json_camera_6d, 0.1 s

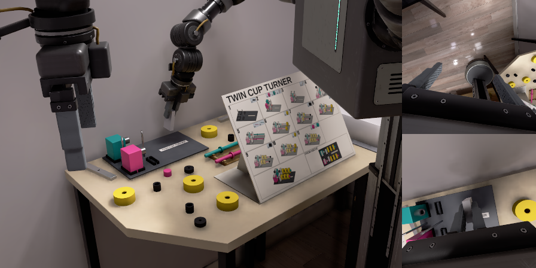R -104 -68 1498, -30 77 57, 78 -15 61, 14. L -146 4 551, 4 91 42, -12 -41 90, 110. Camera 668, -4 -91 -42
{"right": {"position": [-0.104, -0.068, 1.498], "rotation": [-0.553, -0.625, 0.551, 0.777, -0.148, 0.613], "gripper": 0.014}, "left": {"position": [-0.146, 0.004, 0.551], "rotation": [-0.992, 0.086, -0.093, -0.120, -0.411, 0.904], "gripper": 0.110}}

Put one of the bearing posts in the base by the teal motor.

{"right": {"position": [-0.155, -0.048, 1.466], "rotation": [-0.538, -0.640, 0.549, 0.770, -0.107, 0.629], "gripper": 0.000}, "left": {"position": [-0.146, 0.004, 0.551], "rotation": [-0.992, 0.086, -0.093, -0.121, -0.412, 0.903], "gripper": 0.110}}
